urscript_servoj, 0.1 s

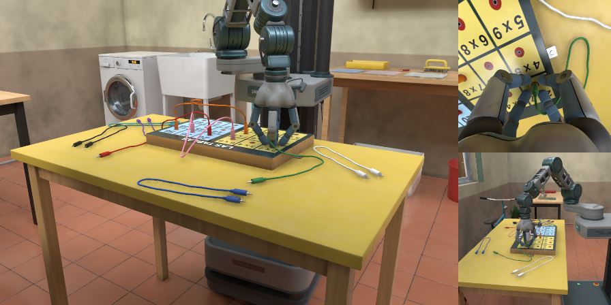R joints 38 -80 41 96 0 43 27, 500 183 53, 0 0 -100, 96 27 0, 29, tips 0 -23 158, 23 0 158, 0 25 157, -23 0 157. Torso joints 573. Base. Camera 1471 548 349, -85 -44 -31, -46 89 -1
servoj([0.6561, -1.4009, 0.7154, 1.6767, -0.0001, 0.7525, 0.4694])
rq_move(209)
set_thumb([0.000, -0.023, 0.158])
set_index([0.023, 0.000, 0.158])
set_middle([0.000, 0.025, 0.157])
set_ring([-0.023, 0.000, 0.157])
set_torso([0.573])
set_base([0.000, 0.000, 0.0000])

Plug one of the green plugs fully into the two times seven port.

servoj([0.6556, -1.4000, 0.7069, 1.6772, -0.0008, 0.7607, 0.4699])
rq_move(210)
set_thumb([0.000, -0.021, 0.158])
set_index([0.020, 0.000, 0.158])
set_middle([0.000, 0.023, 0.158])
set_ring([-0.021, 0.000, 0.157])
set_base([0.000, 0.000, 0.0002])
